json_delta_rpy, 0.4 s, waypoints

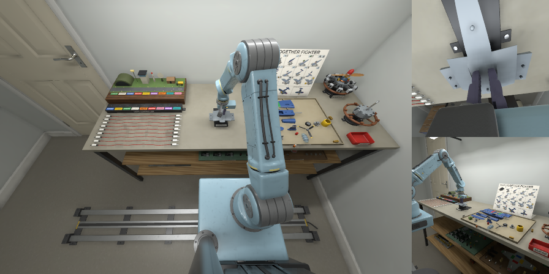R 583 87 82, 0 0 -100, 0 -100 0, 13. Base. Camera 5 184 723, 53 0 -85, -1 -100 0

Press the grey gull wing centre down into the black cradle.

{"arm": {"position": {"x": 1.1, "y": 0.0, "z": 9.0}, "rotation": {"roll": 0.0, "pitch": 0.2, "yaw": 1.0}}}
